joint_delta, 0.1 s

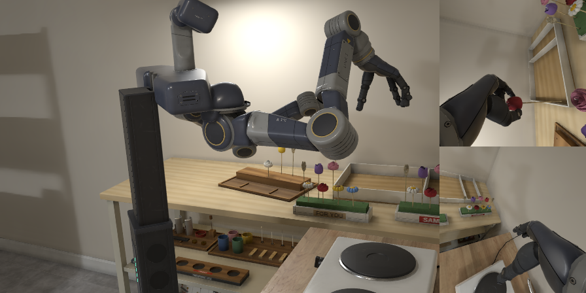R joints 55 96 -41 94 73 -110 35, 486 -294 494, 1 1 -100, 100 -8 1, 96, tips 15 -12 123, 21 106 124, 4 106 125, -13 107 122, -28 104 102. L joints 18 55 -51 86 -10 -89 8, 641 210 297, 25 63 -73, -97 17 -18, 17, tips 16 -24 124, 15 -68 125, 7 -45 62, -10 -43 56, -22 -42 51. Torso joints 706. Base. Camera -286 -1393 743, 27 93 -25, 95 -30 -7

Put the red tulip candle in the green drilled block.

R500499500501500500500500 L432522495439501521531485t501488497i502512497m500501501r500500500l501501501 B500500500
